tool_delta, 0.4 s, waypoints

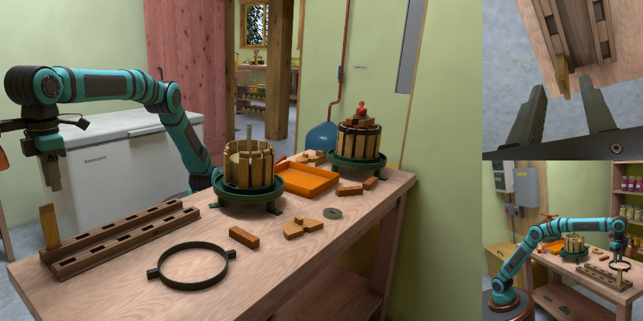R -437 305 731, 0 100 0, 70 0 -72, 34. Base. Camera 500, 0 32 95, 100 0 0

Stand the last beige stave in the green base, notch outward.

R475492564500499494500 B500500500
